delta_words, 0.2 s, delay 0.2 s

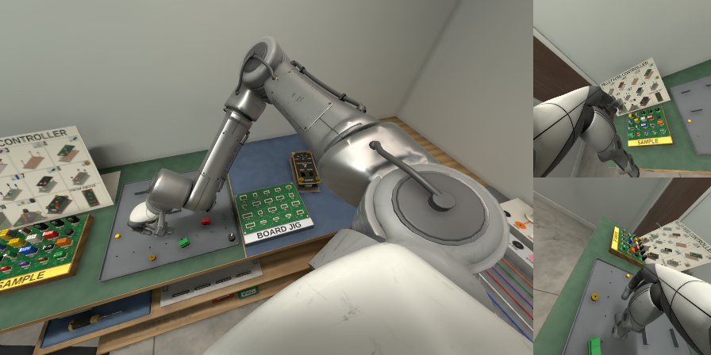R -327 554 263, 0 100 0, -100 0 4, 15, tips 16 29 122, 18 73 124, 7 47 80, -11 44 71. L -598 226 108, 0 100 0, 63 0 -77, 104, tips 9 10 133, 25 -112 135, 6 -113 135, -11 -113 131. Base. Head -39 48. Camera 643, 0 75 66, 100 0 0

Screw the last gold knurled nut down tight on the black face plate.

R left 30 down 28 near 44 ccw 11 close 1t500500500i500500500m500500500r500500499 L right 0 B500500500 E501500
